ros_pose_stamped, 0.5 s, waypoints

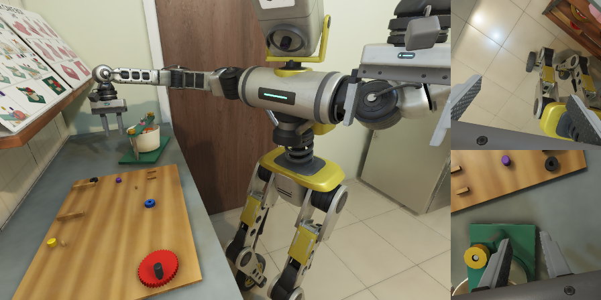R 400 -512 140, 10 18 -98, 87 -50 0, 37. L 195 281 309, 0 0 -100, 0 -100 0, 110. Base. Camera 613 359 441, -59 -67 -44, -74 67 -3
right_pose: {position: {x: 0.3998, y: -0.5116, z: 0.1399}, orientation: {x: -0.861, y: -0.498, z: -0.089, w: 0.051}}
right_gripper: {position: 0.0368}
left_pose: {position: {x: 0.1951, y: 0.2809, z: 0.3093}, orientation: {x: 1.000, y: 0.000, z: 0.000, w: 0.000}}
left_gripper: {position: 0.1100}
base: {forward: 0.0000, left: 0.0000, turn_left: 0.000}

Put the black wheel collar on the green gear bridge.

right_pose: {position: {x: 0.4694, y: -0.4631, z: 0.0720}, orientation: {x: -0.927, y: -0.332, z: -0.165, w: 0.059}}
left_pose: {position: {x: 0.1949, y: 0.2809, z: 0.3092}, orientation: {x: 1.000, y: 0.000, z: 0.000, w: 0.000}}
